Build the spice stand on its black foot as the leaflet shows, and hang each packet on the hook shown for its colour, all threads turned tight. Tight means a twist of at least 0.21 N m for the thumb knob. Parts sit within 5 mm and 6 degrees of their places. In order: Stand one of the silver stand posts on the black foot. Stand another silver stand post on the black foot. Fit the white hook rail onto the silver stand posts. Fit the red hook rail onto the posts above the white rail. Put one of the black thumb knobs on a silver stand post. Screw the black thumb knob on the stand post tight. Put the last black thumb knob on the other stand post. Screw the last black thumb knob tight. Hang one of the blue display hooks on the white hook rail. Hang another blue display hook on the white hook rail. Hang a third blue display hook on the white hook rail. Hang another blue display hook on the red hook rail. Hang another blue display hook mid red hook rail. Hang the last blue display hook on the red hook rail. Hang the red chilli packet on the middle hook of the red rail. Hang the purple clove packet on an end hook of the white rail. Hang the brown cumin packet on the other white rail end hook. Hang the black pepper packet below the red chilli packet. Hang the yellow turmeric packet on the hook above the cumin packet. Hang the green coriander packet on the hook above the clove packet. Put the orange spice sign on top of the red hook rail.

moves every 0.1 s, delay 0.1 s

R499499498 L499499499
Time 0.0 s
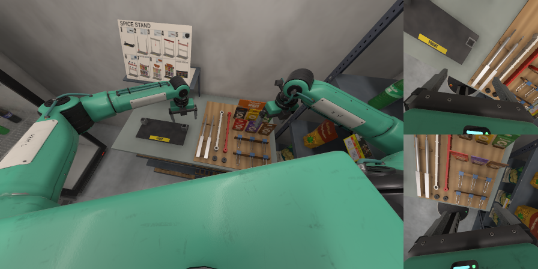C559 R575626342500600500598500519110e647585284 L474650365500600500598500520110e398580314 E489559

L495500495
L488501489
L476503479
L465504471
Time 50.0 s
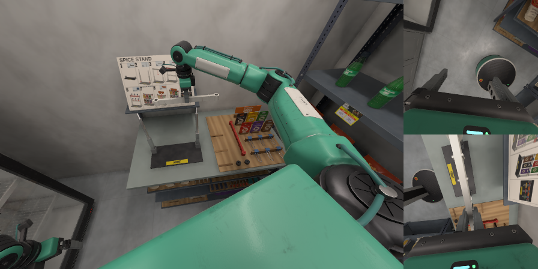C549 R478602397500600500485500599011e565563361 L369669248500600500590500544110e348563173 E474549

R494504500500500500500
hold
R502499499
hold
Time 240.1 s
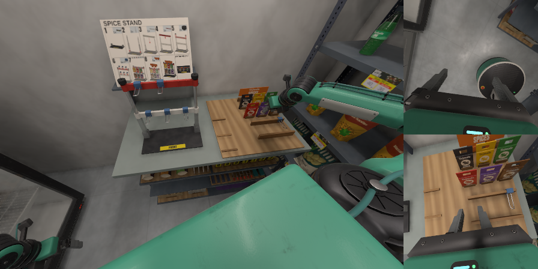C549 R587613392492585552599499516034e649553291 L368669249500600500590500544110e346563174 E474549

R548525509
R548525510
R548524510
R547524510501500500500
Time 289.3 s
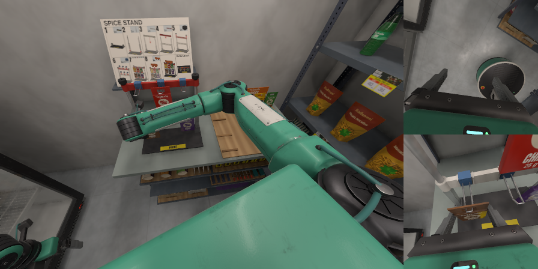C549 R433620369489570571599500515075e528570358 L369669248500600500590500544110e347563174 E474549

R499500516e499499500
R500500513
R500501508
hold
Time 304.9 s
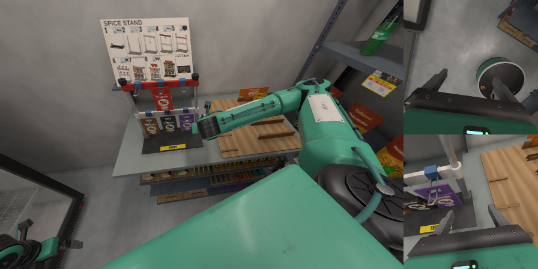C549 R504624374489570570599500515083e603564349 L369669248500600500590500544110e347563174 E474549

R554507519
R553505522
R552503526
R551502528
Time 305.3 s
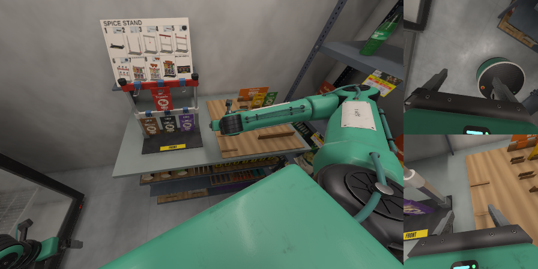C549 R526627383489570570599500515083e624563333 L368669249500600500590500544110e347563174 E474549

R549500531
R548498533
R546496536
R544496537
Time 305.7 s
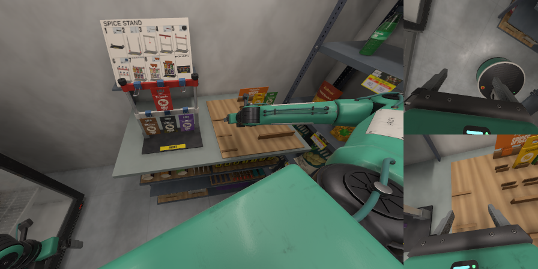C549 R547627397490570570599499515083e635560320 L368669249500600500590500544110e347563174 E474549

R543495538
R543495539
R543494539
R543494539
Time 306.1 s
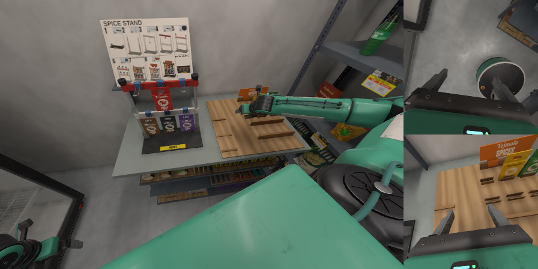C549 R565626413490571570599499515083e638559315 L368669249500600500590500544110e347563174 E474549

R543494539501499500500
R543494539
R543494539
R542496538e493497512 Le499500501
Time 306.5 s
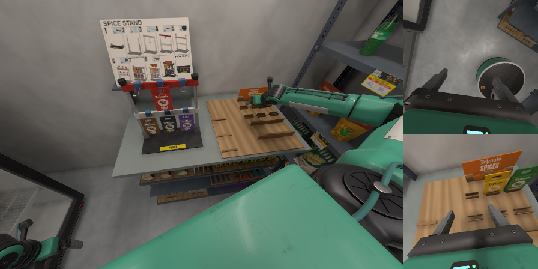C549 R582623430489570570599499516083e637559316 L368669249500600500590500544110e346563174 E474549

R539499537
R534503535
R521512524
R508514514
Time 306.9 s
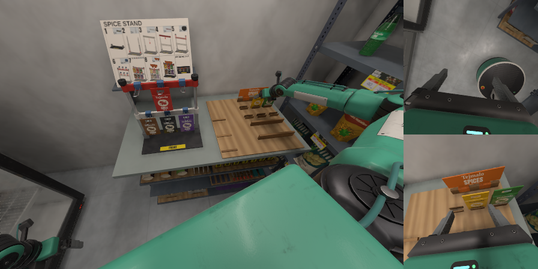C549 R598625445489570570599499516083e633559322 L368670249500600499590500544110e346563174 E474549

R501510505
hold
hold
hold
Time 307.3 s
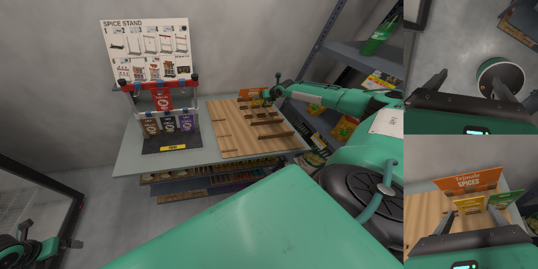C549 R599629448489570570599499516083e632560324 L368669248500600499590500544110e347563174 E474549

hold
hold
hold
R498498498
hold
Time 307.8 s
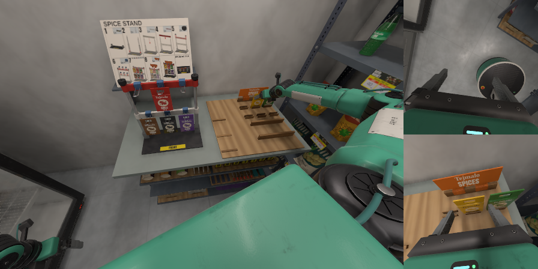C549 R598629447489570570599499516083e632560324 L368669248500600499590500544110e346563174 E474549

hold
hold
R500503503
R499508508501501500500
R499510510
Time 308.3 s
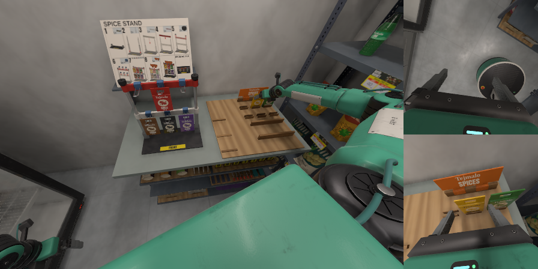C549 R598629449489570570599499516083e630561326 L368669249500600500590500544110e346563174 E474549

R499510510
R499508509
R498508508e489501513
R499507507
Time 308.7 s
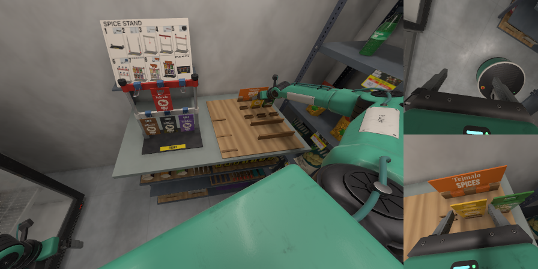C549 R597634453490570571599499515083e626562330 L368669248500600499590500544110e347564174 E474549

R499505506
R499503503
hold
hold
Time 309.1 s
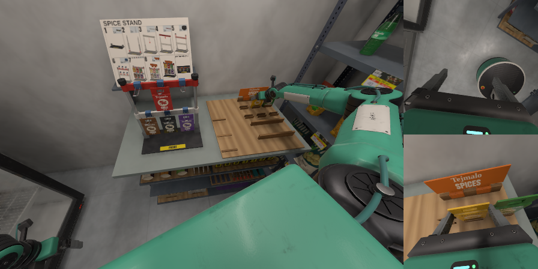C549 R597636455490570571599499515083e624562332 L368669248500600499590500544110e347563174 E474549

R500498499500500500497
hold
R500499499500500500497
hold
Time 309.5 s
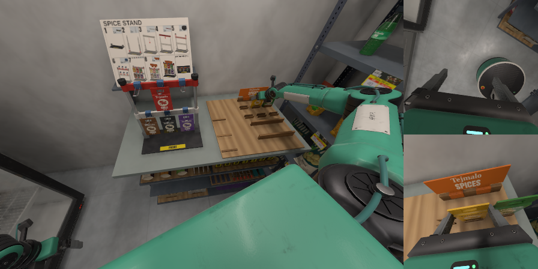C549 R597636455490570571599499515077e624562332 L368669248500600499590500544110e347563174 E474549

R500499498500500500497
hold
R500499499500500500497
hold
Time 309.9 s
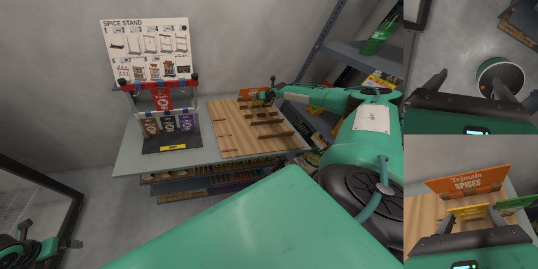C549 R597636455490570571599499515075e624562332 L368669248500600499590500544110e347563174 E474549

R500499499500500500497
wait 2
R500490499
R500481498
R500472495
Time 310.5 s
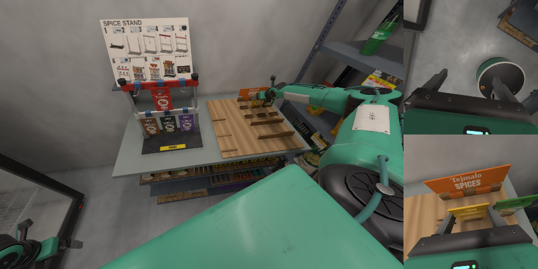C549 R597634455490570571599499515075e625561331 L368669248500600499590500544110e347563174 E474549

R500468489
R493464479
R484465470
R472473464
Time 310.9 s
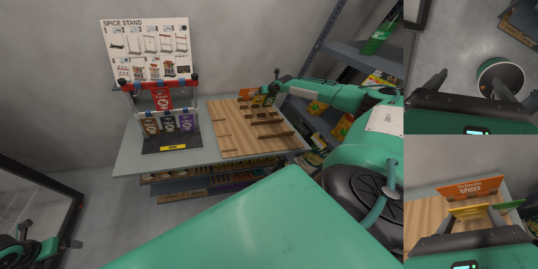C549 R595621449490570571599499515075e632558324 L368669248500600499590500544110e347563174 E474549

R462483461
R457488461
R457489461
R458489460
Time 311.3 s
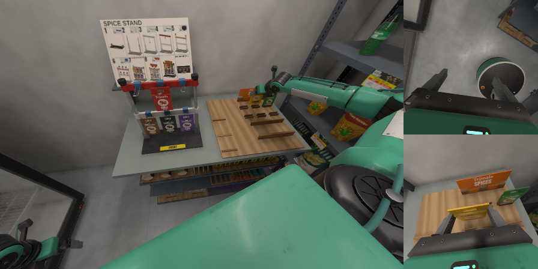C549 R580614434490570571599499515075e637558318 L368669249500600499590500544110e347563174 E474549

R457489460
R457489460
R458489461
R458490460
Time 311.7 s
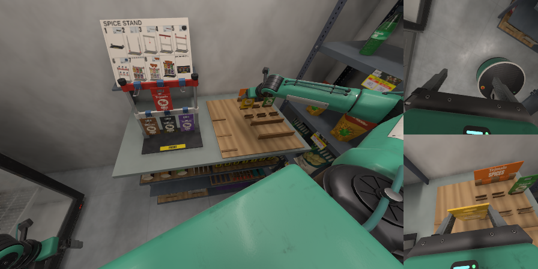C549 R565610420490570571599499515075e637558317 L368669249500600499590500544110e347563174 E474549

R458490460e492496512 Le499500501
R458489461e489496515
R458488461e486496518
R458489461e483496521
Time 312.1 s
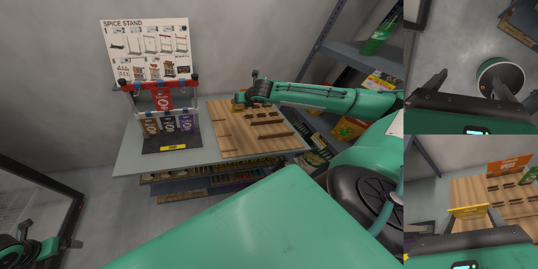C549 R547606404490569571599499515075e635557321 L368669249500600500590500544110e347563174 E474549

R458488461
R459489462
R458489462
R456489464
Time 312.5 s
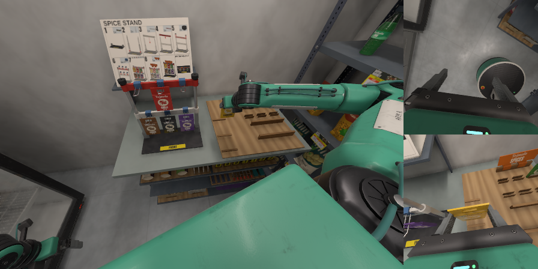C549 R527601386490569571599500515075e623554334 L368669249500600499590500544110e347563174 E474549

R455489467e454490538
R453488470e448487538
R451487473
R450487475
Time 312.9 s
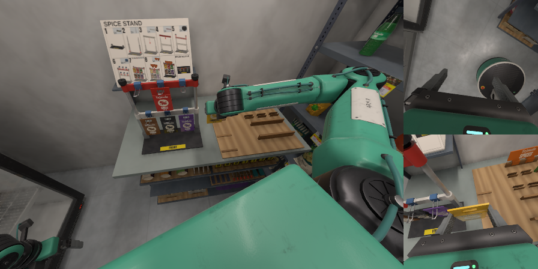C549 R508596373489569571599500515075e603550349 L368669249500600499590500544110e347563174 E474549

R449486479
R448487483e434489524
R447487486e433487518
R446486488e435489513
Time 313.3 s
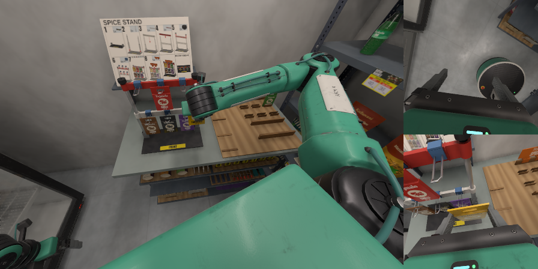C549 R486591364489570571599500515075e575546359 L369669249500600500590500544110e347563174 E474549

R445487490500499500500e437492508
R445486491e440492504
R446486492e440492499
R446486491e442494496
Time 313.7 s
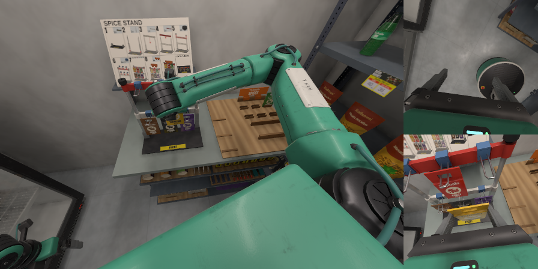C549 R466586361489570571599500515075e556543361 L369669248500600500590500544110e347563174 E474549

R447487492e445494493
R454490497e455495492
R462492503e465496492
R472495508
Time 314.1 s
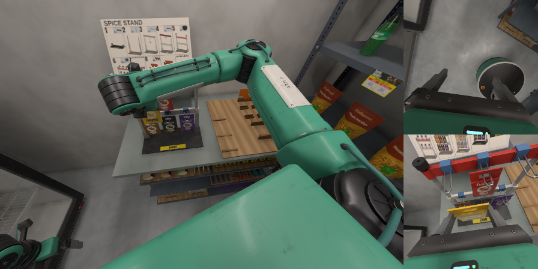C549 R442581358490570571599500515075e531540358 L369669249500600500590500544110e348563174 E474549

R481497509
R491499506
hold
R501499499
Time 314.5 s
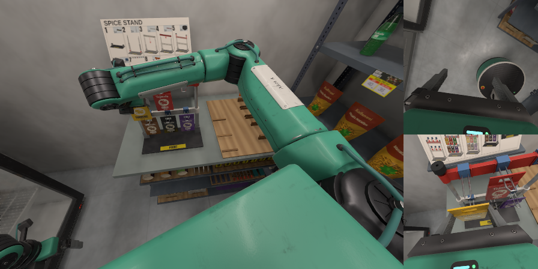C549 R434580361489570571599500515075e527540357 L369669248500600500590500544110e348563174 E474549

hold
hold
hold
R503499499
R504499499
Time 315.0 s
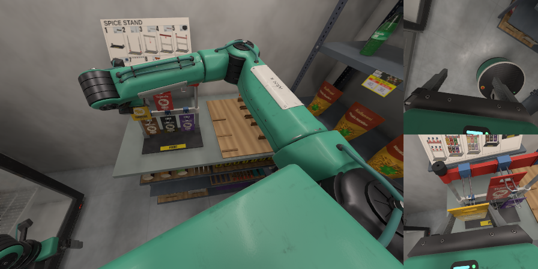C549 R434580361489570571599500515075e527540357 L369669248500600500590500544110e348563174 E474549

hold
R502499500
hold
hold
R500499506
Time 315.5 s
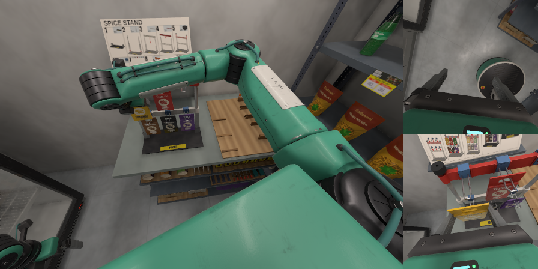C549 R434580361489570571599500515075e527540357 L369669248500600500590500544110e348563174 E474549

R499500512
R499500515499501500500
R500501515
R500501514
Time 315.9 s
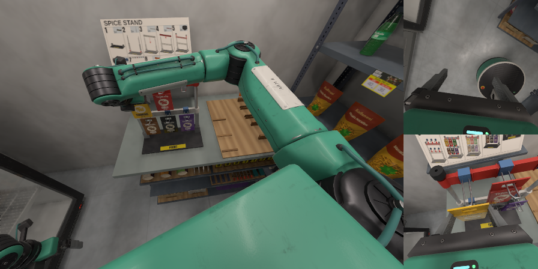C549 R433581366490571570599500515075e528541358 L369669248500600500590500544110e347563174 E474549

R500502514
R499501516
R499500517e501499500
R499500513
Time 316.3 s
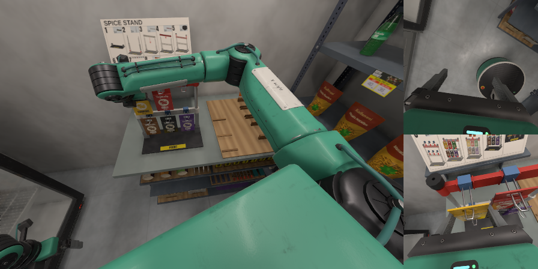C549 R432582373490571570599500515075e529542358 L369669248500600500590500544110e347563174 E474549

R500501508
hold
hold
hold
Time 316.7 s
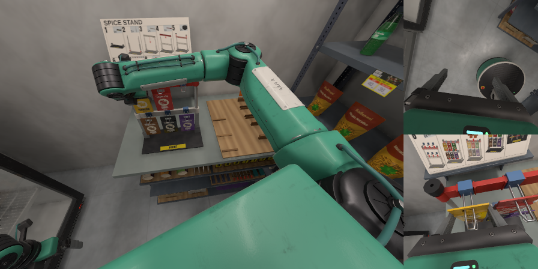C549 R432582376490571570599500515075e529542358 L369669248500600500590500544110e348563174 E474549

hold
R502499500500500501508
hold
hold
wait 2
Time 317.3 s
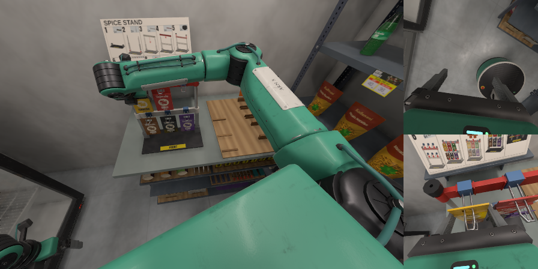C549 R432582376489570570599501515075e530542358 L369669248500600500590500544110e347563174 E474549

hold
R502498498
R502493493
R504488486
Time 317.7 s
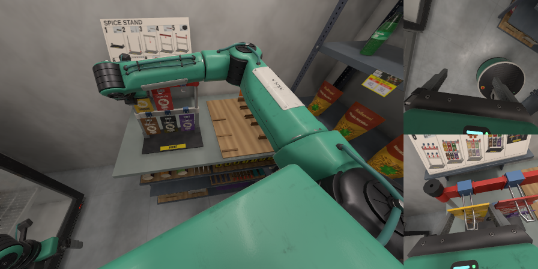C549 R432582375489570570599501515083e529541358 L369669248500600500590500544110e348563174 E474549

R508487474
R515491467
R528497469e513494502
R542502479e529498506
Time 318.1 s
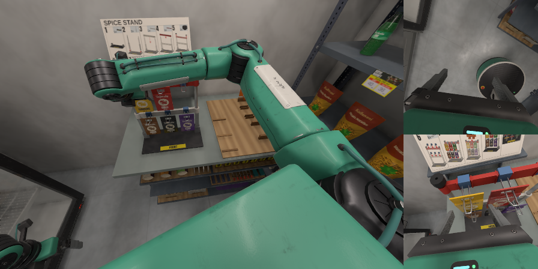C549 R436578365489570570599501515083e532539358 L369669248500600500590500544110e348563174 E474549

R553507495500500499500e542504508
R557511508e552510508
R557513515e556509505
R556513515e560509502
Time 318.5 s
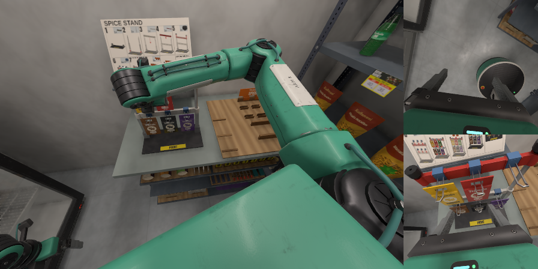C549 R457581364489570570599500515083e552541361 L369669249500600500590500544110e347563174 E474549

R556512513e561509498
R556512513e561510494
R556512514e561509489
R556513516e563512485
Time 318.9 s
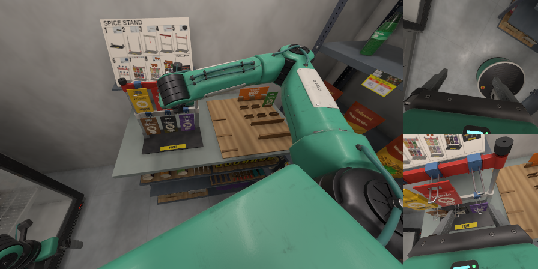C549 R479587370489570570599500515083e578545359 L369669248500600500590500544110e347563174 E474549

R555512517e561511480
R554511518e560511476
R553512519e560512472
R553511521500500501500e557511467
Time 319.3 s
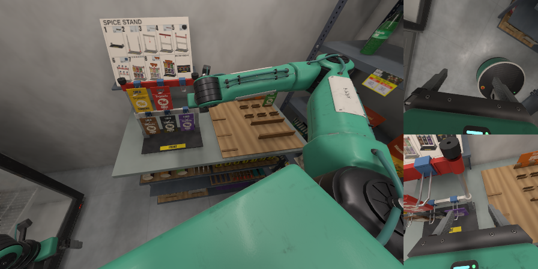C549 R502592378489570570599500515083e603550349 L369669248500600500590500544110e347563174 E474549

R551512523e550511466
R551511525e546510464
R550511526e541507464
R549512527
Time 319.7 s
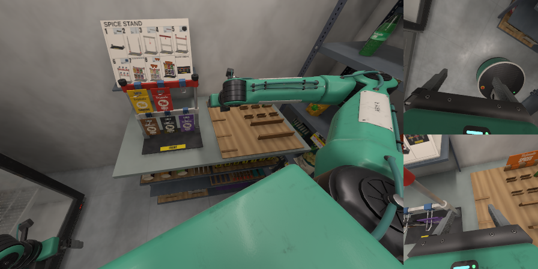C549 R520597387489570570599500515083e619554338 L368670249500600500590500544110e347564174 E474549

R548510528
R548511528
R549511528
R549511529
